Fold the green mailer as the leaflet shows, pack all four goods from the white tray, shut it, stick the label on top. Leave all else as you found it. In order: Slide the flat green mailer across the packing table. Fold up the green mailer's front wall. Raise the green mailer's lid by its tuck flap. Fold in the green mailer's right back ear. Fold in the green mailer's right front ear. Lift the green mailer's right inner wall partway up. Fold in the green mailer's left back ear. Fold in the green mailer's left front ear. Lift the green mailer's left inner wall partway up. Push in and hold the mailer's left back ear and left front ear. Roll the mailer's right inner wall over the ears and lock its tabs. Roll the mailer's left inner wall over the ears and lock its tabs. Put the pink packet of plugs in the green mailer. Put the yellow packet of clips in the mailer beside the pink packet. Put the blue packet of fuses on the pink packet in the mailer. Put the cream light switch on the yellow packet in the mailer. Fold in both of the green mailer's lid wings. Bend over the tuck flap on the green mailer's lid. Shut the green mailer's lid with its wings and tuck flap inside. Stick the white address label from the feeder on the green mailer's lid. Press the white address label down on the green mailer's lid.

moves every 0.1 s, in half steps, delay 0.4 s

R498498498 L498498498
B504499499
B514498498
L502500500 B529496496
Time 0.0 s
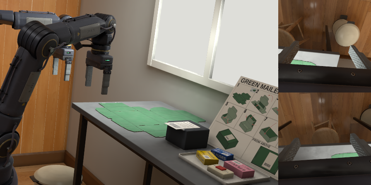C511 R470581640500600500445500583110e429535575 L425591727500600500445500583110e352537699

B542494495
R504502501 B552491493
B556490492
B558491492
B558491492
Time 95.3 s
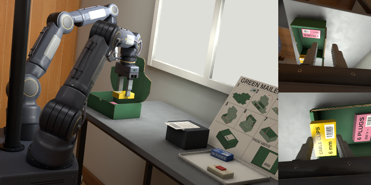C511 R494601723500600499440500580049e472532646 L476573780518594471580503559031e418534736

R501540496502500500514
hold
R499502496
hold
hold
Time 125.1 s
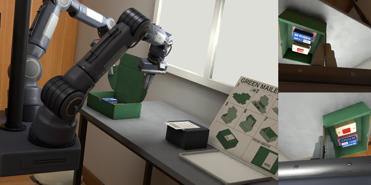C511 R517590721488594532405498470003e494518631 L478589772527594480556502583002e411510730

R478498512496590501500 L507498470502410502500
R482500515498584500500 L510498474502418502500
R485500517498578498500 L513498478502424502500
R488500512498558500500 L512498484502442502500
R495500505500528500500 L507498491500472500500
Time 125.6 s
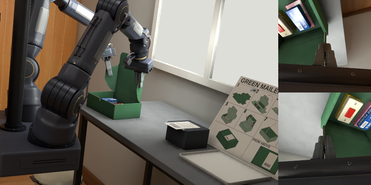C511 R510589722516595528415499553003e474509635 L477589766531595508473501596002e402502717

R499500496500492500500 L500500498500508500500
R504500487502460502500 L493500505498540500500
R509500482502436502526 L490500512498564500526
R515500481502420502500 L488500516498580498500
R517498483502420502500 L489498518498578498500
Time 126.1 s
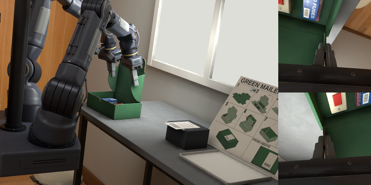C511 R506589725529595513458501591003e462512647 L479589761520595524425499566002e406501710

R516496487500432502500 L493496517498568500500
R512484486500448502500 L492484515500552500500
R505466483500466502500 L487466508500534498500
R500448478502480500500 L480448503500520498500
R500434474500488500500 L476432504500514500500
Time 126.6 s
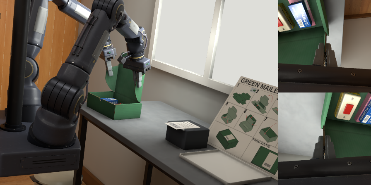C511 R509589722516595528415499553003e474509635 L477589765531595507473501596010e401502717

R498440476500492500500 L480438503500508500500
R500468488 L488468500
R499492496
hold
hold
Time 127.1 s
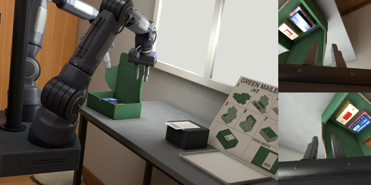C511 R511577716506595532403498524029e479507625 L473577768532595497505502600028e397503719

R511500492503514516472 L496472499502502500472
R524502488505528530500 L492444499500500502500
R532502487508532535500 L497422496498490502500
R530500487508534535500 L510414496499480506500
R530500487508534535500 L537434492498464511500
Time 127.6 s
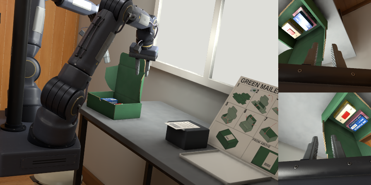C511 R511575716506595532403498523029e479507625 L472575769532595496505502600028e396503719

R531500489508532535500 L566468485496450515500e577502498
R531504489508532535500 L583486472496444515500
R527508492508532535500 L584490456498446512500
R514522502507528531500 L574494435500452510500
R502536514504522524500 L563500425503462506500
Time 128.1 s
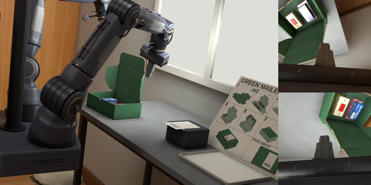C511 R519576713487591539419468548000e487510623 L474557768528596500490503599000e398502718

R491540522502514514500 L548508435503472504500
R485534521 L533514454502480502500
R488520512 L516512475500490500500
R492506503
hold
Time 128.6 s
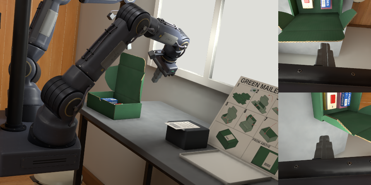C511 R524581713473582550448444564000e495515622 L495555755515598509446501584000e417503712

hold
hold
hold
hold
R498498500 L498498500
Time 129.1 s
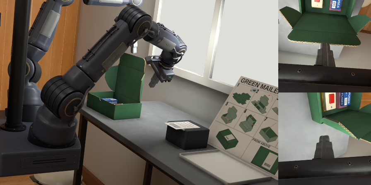C511 R522586716472582551450443565000e496516624 L500557749513598511439500579000e421503710

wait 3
L500510498
L502522500500498500500
L502520500
L497510496
L484512486
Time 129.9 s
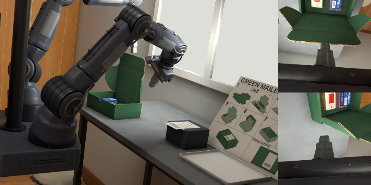C511 R522586716472582551450443565000e496516624 L500558749514598511439500579000e421504710

L472516476
L463522470
L463528470
R500500500 L467530473
L476530480
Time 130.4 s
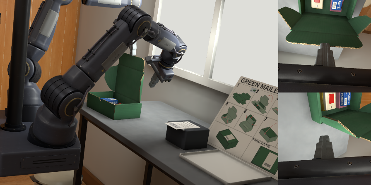C511 R522586716472582551450443565000e496516625 L499560748514598511438500579000e419503710

L483530485
L486528488
L488530490
L490536491
L495542495
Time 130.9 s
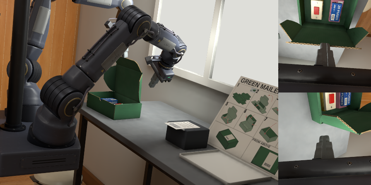C511 R523586717472582551450443565000e496517625 L490564741514598511438500579000e408500709

L497544496
L500542498
L502540502
L507538503
L509532505
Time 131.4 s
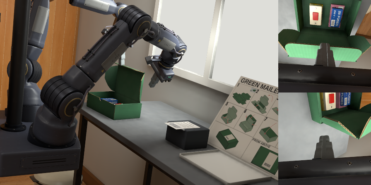C511 R523586716472582551450443565000e496517625 L488572740513599511438500579000e407500709

L507520505
L500508500
L478490489
L454476481
L435474497493500495500
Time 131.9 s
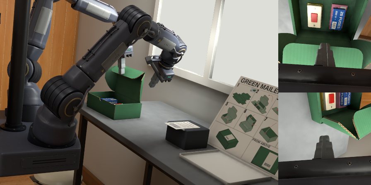C511 R523586716472582551450443565000e496516625 L490582741513599511438500579000e411501709

L425478523486500490500
L428486552480500487500
L436494569475500486500
L442498577475500484500
L444498576475502484500
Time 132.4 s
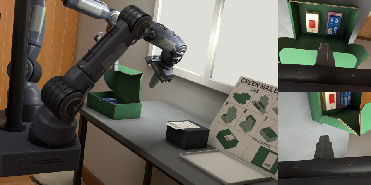C511 R523586716472582551450443565000e496516624 L480578740516598507439504579000e401500710

L448500579475502482500
L461508581473502482500
L492520584473502484500e598524553
L525530579476502488500
L549534565480502489500
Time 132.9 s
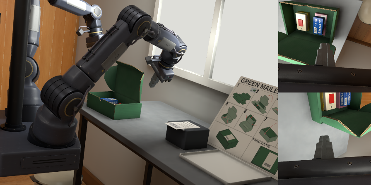C511 R522586717472582551450443565000e496517625 L463577759530594485442531575000e391501715

L554532548482502491500
L551520512489502494500
L539510481
L524500476
hold
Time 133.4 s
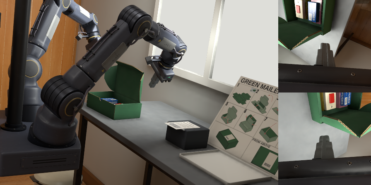C511 R523586717472582551450443565000e496516625 L467584780541584464448554566000e413510730

L500498498500500500500
hold
R496498501 L499498494
R484498511 L507498481
R473500521 L515498467
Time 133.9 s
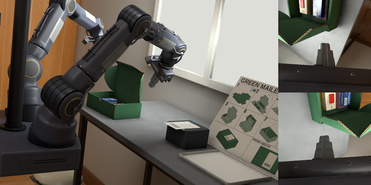C511 R522586717472582551450443565000e496516624 L474586779542582461449557565000e419514734

R473500523e489502522 L519498466
R479498522e491504522 L518498473
R483498519e495504517 L515498477
R486498512e498502512 L511498480
R489498508e499502508 L507498483
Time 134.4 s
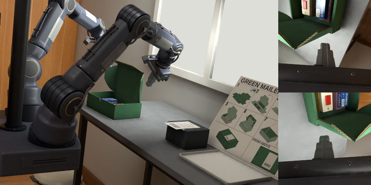C511 R519586720472582550450443565000e495516626 L476586775542582461449557565000e418512732

R487498506e499502508 L505498483
R485498509e497502509 L505498483
R487498508e497502509 L506498485
R491498506e499502508 L504498489
R492500501 L503498491
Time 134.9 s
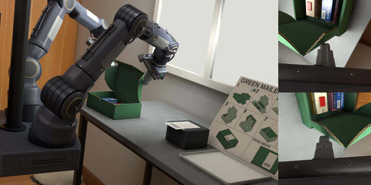C511 R515586724472582550450443565000e493516629 L480586770542582461449557565000e418511729

R487500496 L494500489500500498500
R480502487502500500500 L485502482
R470508479504502497500 L473506474501498496500
R461514470505504495500 L466512467503496493500
R454522467505506495500 L460522464505494493500
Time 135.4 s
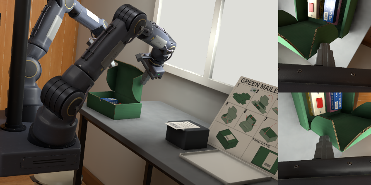C511 R513586726473582551450443565000e492516630 L481586768542582461449557565000e417510728

R454532467505504495500 L460530464505494495500
R458542468505504495500 L460540466503496495500
R463548472505506493500 L465546469503496493500
R470550479503506493500 L472550476505494493500
R475550482503504495500 L477552482505494495500
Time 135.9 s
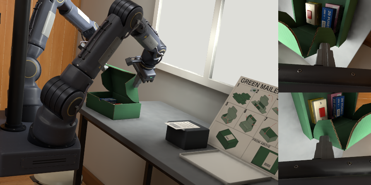C511 R505590719477581554450442565000e488511623 L472590761547581465450557565000e408506724

R486542486504504497500 L486542486504496497500
R492530491504502497500 L490530491502498498500
R498516490 L492516499
R506506487 L489506510
R516500477498500500500 L483500521e513504506
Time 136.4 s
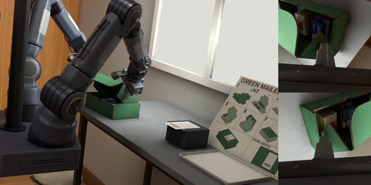C511 R497603714484580558450442565000e487509619 L465603755553580470450557565000e401504723

R527496469 L474494529500500502500
R546478474490494504500 L460470529505502505500
R563462490481490505500 L456442526510502509500
R572458521475486508500 L479416522508502513500
R573462549473486510500 L511400518507504515500
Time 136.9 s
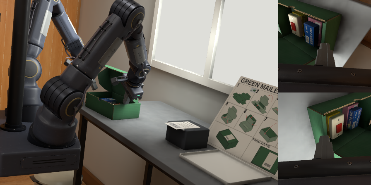C511 R499606710485580559450443565000e489510617 L461606758553579471450557565000e403505724

R561470563475488510500 L529406514505506515500
R545474562479488508500 L528416508504504512500
R523478565481490507500 L535426492504504512500
R484490576481492505500 L553442465504504513500
R451500585482494503500 L569462440504504513500
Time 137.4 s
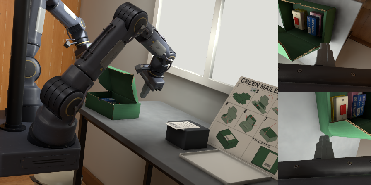C511 R516597714474588541447452570000e493515626 L458587764544586475446548569000e395503719

R434506580486496502500 L569488428504504512500
R434506566492496501500 L561504429504502510500
R442506552494498501500 L552508437503502508500
R459504535496498501500 L537504455
R478502516498500500500 L518502477
